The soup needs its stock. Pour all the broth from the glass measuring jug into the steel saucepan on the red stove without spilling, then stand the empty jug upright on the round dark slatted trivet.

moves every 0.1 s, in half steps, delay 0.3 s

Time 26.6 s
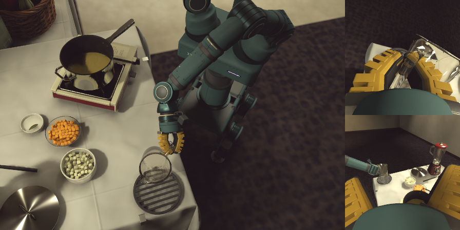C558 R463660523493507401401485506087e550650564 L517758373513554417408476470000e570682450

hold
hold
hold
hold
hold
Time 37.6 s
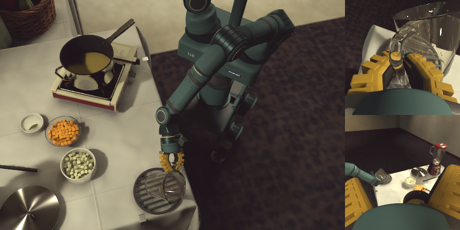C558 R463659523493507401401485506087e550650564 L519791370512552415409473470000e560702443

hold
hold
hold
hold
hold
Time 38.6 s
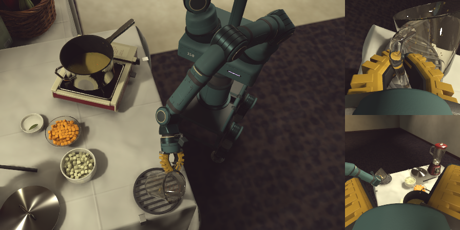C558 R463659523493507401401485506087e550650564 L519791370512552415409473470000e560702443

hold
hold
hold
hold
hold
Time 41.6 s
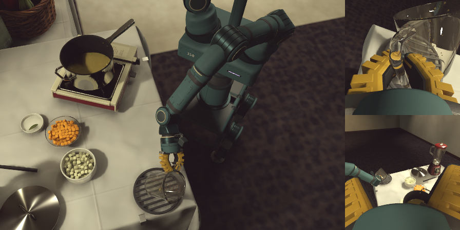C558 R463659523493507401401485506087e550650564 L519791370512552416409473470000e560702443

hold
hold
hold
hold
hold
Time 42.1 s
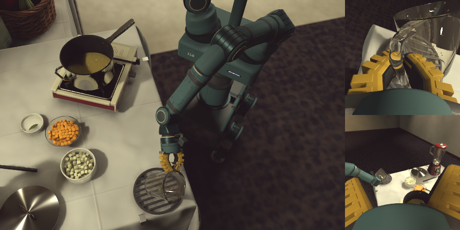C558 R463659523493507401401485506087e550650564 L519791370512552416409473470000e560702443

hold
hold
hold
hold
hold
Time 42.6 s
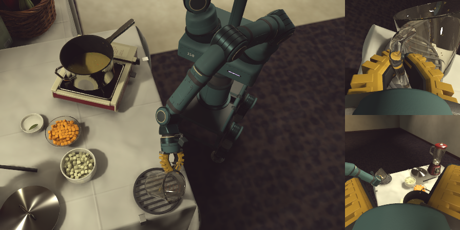C558 R463659523493507401401485506087e550650564 L519791370512552416409473470000e560702443

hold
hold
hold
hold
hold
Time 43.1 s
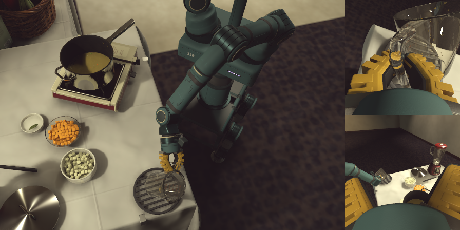C558 R463659523493507401401485506087e550650564 L519791370512552416408473470000e560702443

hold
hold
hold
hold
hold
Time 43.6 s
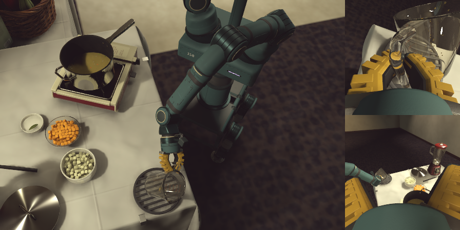C558 R463659523493507401401485506087e550650564 L519791370512552416408473470000e560702443

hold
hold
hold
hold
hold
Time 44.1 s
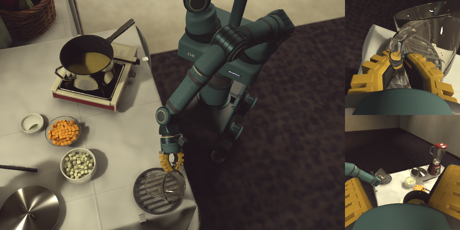C558 R463659523493507401401485506087e550650564 L519791370512552416408473470000e560702443

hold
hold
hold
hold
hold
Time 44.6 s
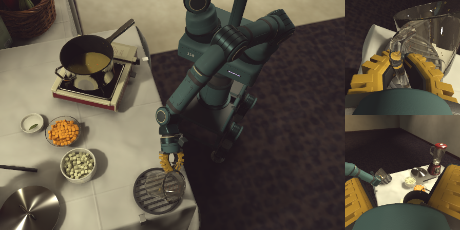C558 R463659523493507401401485506087e550650564 L519791370512552416408473470000e560702443

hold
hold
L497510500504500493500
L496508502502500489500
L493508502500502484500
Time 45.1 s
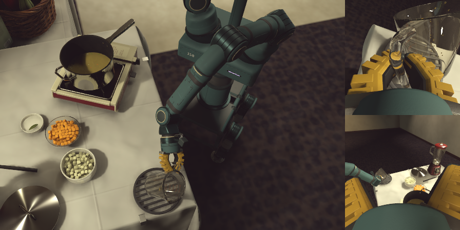C558 R463659523493507401401485506087e550650564 L519791370512552416408473470000e560702443

L492506503499502480500
L489506504497500479500
L489506504496500478500
L489506504496502478500
L490506502496502478500
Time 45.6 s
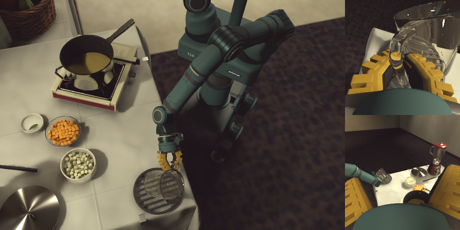C558 R463659523493507401401485506087e550650564 L518790371517548414406480471000e557705444

L489506504497500476500e476526516
L490506502497500476500
L492506503494500479500
L493508502496498483500
L497506500499498489500
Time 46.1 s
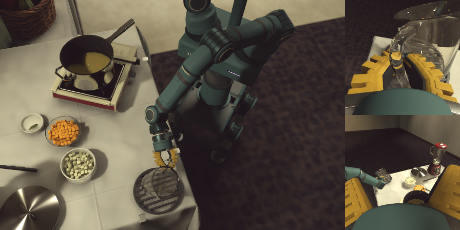C558 R463659523493507401401485506087e550650564 L514790372524538411404497472000e551711448

hold
hold
hold
hold
hold
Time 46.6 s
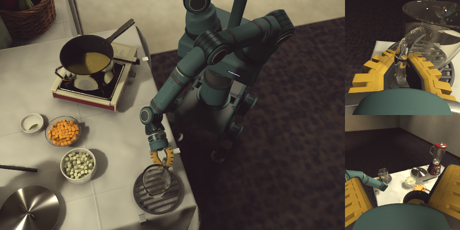C558 R463660523493507401401485506087e550650564 L512790373529531409404507472000e547715450

hold
hold
hold
hold
hold
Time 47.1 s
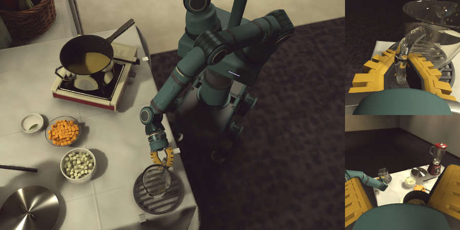C558 R463660523493507401401485506087e550650564 L512790373529531409404508472000e548715450

hold
hold
hold
hold
hold
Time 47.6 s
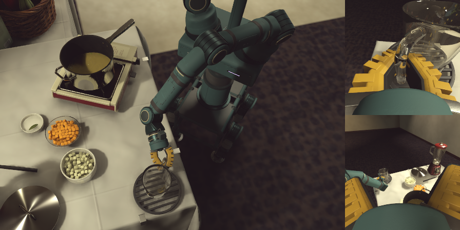C558 R463660523493507401401485506087e550650564 L512790373529531409404508472000e548715450

hold
hold
hold
hold
hold
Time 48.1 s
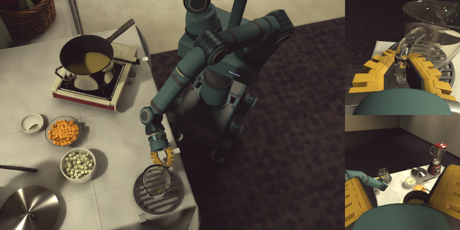C558 R463660523493507401401485506087e550650564 L512790373529531409404508472000e548715450

hold
hold
hold
hold
hold
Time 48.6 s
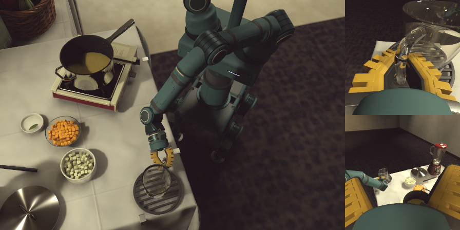C558 R463660523493507401401485506087e550650564 L512790373529531409404507472000e548715450

hold
hold
hold
hold
hold
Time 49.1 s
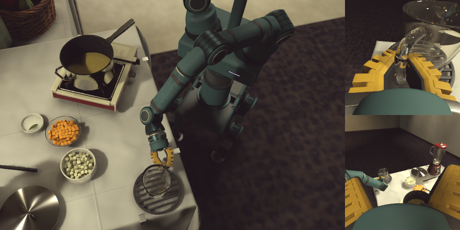C558 R463660523493507401401485506087e550650564 L512790373529531409404507472000e548715450

hold
hold
hold
hold
hold
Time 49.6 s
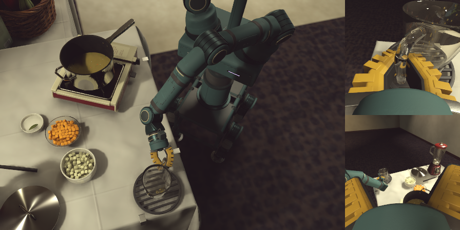C558 R463660523493507401401485506087e550650564 L512790373529531409404507472000e548715450

hold
hold
hold
hold
hold
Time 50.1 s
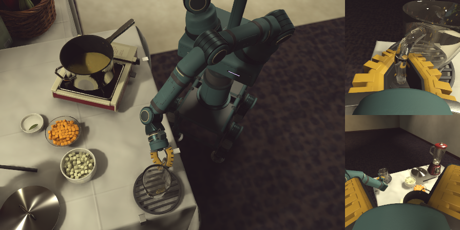C558 R463660523493507401401485506087e550650564 L512790373529531409404507472000e548715450

hold
hold
hold
hold
hold
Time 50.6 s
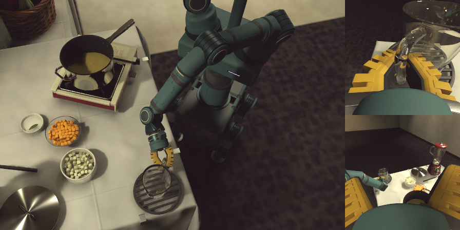C558 R463660523493507401401485506087e550650564 L512790373529531409404507472000e548715450

hold
hold
hold
hold
hold
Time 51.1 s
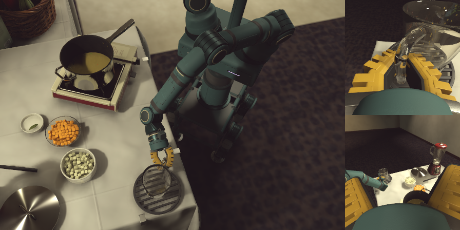C558 R463660523493507401401485506087e550650564 L512790373529531409404507472000e548715450

hold
hold
hold
hold
hold
